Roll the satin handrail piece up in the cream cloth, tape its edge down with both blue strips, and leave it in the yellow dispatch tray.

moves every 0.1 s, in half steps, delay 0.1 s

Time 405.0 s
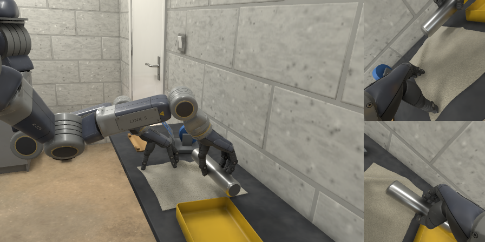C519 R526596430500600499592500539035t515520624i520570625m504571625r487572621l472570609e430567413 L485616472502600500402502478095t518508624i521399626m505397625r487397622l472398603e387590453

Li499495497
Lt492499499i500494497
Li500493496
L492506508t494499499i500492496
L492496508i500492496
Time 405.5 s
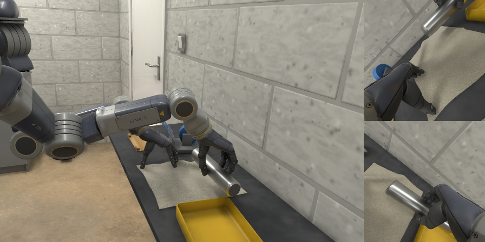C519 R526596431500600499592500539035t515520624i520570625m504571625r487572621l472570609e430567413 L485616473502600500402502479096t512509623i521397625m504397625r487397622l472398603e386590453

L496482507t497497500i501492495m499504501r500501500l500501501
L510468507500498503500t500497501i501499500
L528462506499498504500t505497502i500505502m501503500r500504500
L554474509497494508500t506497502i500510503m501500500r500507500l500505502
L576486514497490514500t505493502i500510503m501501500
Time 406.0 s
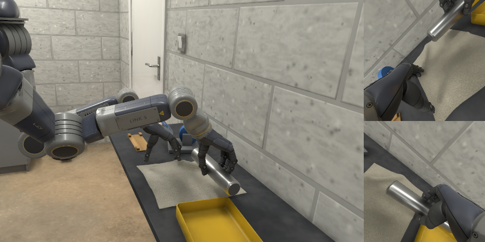C519 R526596431500600499592500539035t515520624i520570625m504571625r487572621l472570609e430567413 L489610475498600499403498477092t511505624i521395624m503402625r487400622l472400605e393589452

L583490516496490516500t503498500i500504501m500503500r500502500l500502501e613446486
L582494517497490514500i500504500m500505500r500502500l499500500
L569502513497492511500t500501499
L554510511497494508500t500498499
L530520507499496504500i500502500l500498499
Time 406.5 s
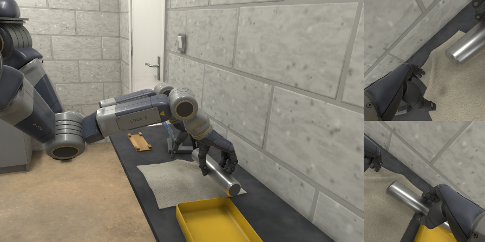C519 R526596431500600499592500539035t515520624i520570625m504571625r487572621l472570609e430567413 L511610479484598494407483469081t515501625i521404626m504406625r488406621l473408608e423573451

L508526500t500496501m500502500
L499522499t500499500m500501500
L497514500t500501500
L497508503500502500500t500501499i500501499m500499500
L501508507500506500500i500500499
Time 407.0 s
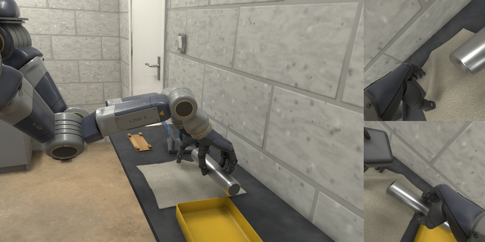C519 R526596431500600499592500539035t515520624i520570625m504571625r487572621l472570609e430567413 L513613479484599494407483468077t515499625i521407626m504408625r488406621l473408608e424573452

L504508513501510501500m500498500
L507506518500512503500m500496500
L508506523499512501500m500494500
Rt501527493i500486497m501495499r500498500l501497499 L508506525500512500500i499494500m499493501
L507506524501514501500
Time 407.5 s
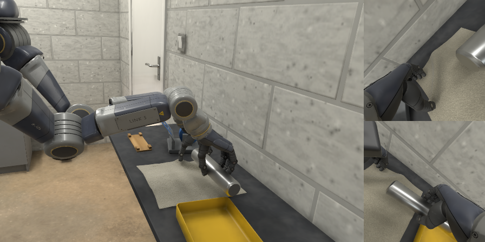C519 R526596430500600499592500539035t515520624i520570625m504571625r487572621l472570609e430567413 L515614483484599496404484478074t515500624i522411625m505410625r488406621l473408608e426571454

L507506521500512503500i499493499m499493500
Rt500526493i500484496m500494499l500498500 L506506520500510503500i498492499m499492500
L504506516501506501500i498492499
L501506510i498493499m499492500
L499506507499500501500i499493499
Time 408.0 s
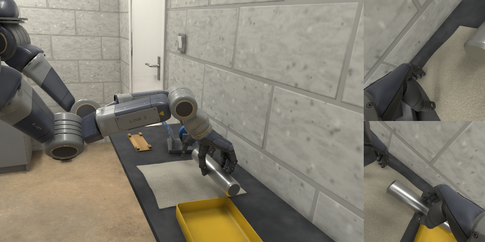C519 R526596431500600499592500539035t515521625i521571626m504571626r487572622l472570609e430567413 L518614487484599498402484487076t515499624i521408626m505408625r488406621l473407608e429568458

Li499493499m498492501
hold
L497504503
L497498503
L497490503m498493500
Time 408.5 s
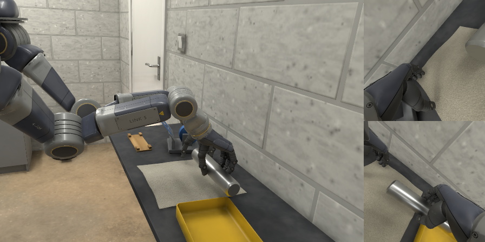C519 R526596431500600499592500539035t515521625i521571626m504571626r487572622l472570609e430567413 L518613487484599497402484488079t515499624i520403625m504407626r488406621l473407608e429568459

L493474501501500501500i500499500
L486458497501500499500t500498500i500505500m500500499r500502500l499500500
L465454490501504493500i501507501m501503500
L442460487501506487500t500495501i501507501m501508500r500505500l500502501
L424468486500508483500t500496500i501506500m501505500
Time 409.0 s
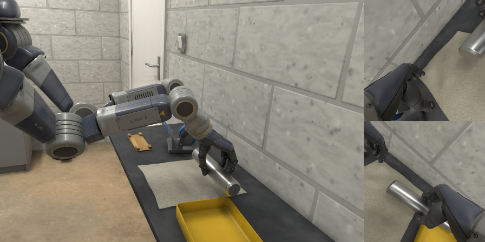C519 R526596431500600499592500539035t515521625i521571626m504571626r487572622l472570609e430567413 L513605487487599499401487489078t515498624i521407625m503403625r488408621l473409609e427570457

R497496500 L412472483500510480500t500495500i500505500m501505500r500505500l500502500
R493498507 L408478482501510482500i500504500m500505500
R484498518 L407482483501508484500i500503500m500505500e417544490
R473500533 L407488486499506490500m500505500r500501500e418534494
R465502547 L405494487499504496500t500495500i500503500m500501500e419528504
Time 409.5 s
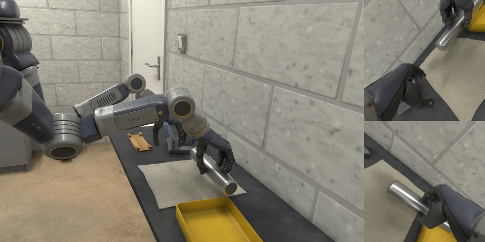C519 R523596435500600499592500539035t515521625i521571626m504571626r487572622l472570609e427568413 L487598482505600500400505498064t515492624i521414625m504413625r488413621l473411609e400587453

R458504554t499526493m500493498r501497500l501497500 L409498489t500499500i500501500m500502500
R456504555 L418500489m500501500
R459504555 L438500491t500502500i500499500
R462510552e475498506 L459500493
R466522542e477500503 L479500496
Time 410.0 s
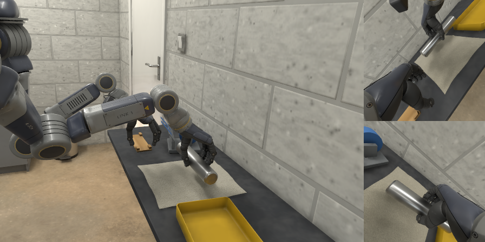C519 R513599449500600499592500539035t515520625i521570626m504571626r488572622l472569609e420569414 L469598480506600500400506498061t515491624i521415625m504414625r488414621l473411609e383591455

R475532531501498501500e483506497
R483538520e489510492
R489540511e493510490
R493534504
R494524500
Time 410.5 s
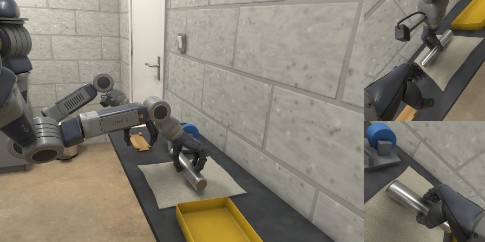C519 R508609456499600500592501540035t515520625i521570626m504571626r488572622l472569609e416571412 L468598480505600500400505498062t515492624i521415625m504414625r488414621l473411609e381591455

R497514497
R499508499
hold
hold
hold
R501498499
